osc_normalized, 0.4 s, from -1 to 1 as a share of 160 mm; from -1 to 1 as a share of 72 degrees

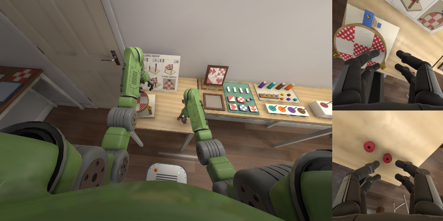R 481 -113 903, -10 -6 -99, 49 -87 0, 34, tips 19 -25 147, 18 25 147, -18 25 147, -18 -25 146. L 602 199 1073, 9 -5 -99, 44 -89 8, 37, tips 18 26 146, 18 -26 147, -18 -26 147, -18 26 147. Base. Camera 102 7 1649, 51 5 -86, 10 -99 0

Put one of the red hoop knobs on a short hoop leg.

[-0.004, -0.011, -0.134, -0.001, 0.003, 0.058, 0.46, 0.000, 0.000, 0.000, 0.000, 0.000, 0.000, 0.000, 0.000, 0.000, 0.000, 0.000, 0.000, 0.000, 0.000, 0.000, 0.000, 0.000, 0.000, 0.42, 0.000, 0.000, 0.000, 0.000, 0.000, 0.000, 0.000, 0.000, 0.000, 0.000, 0.000, 0.000, 0.000, 0.000, 0.000]
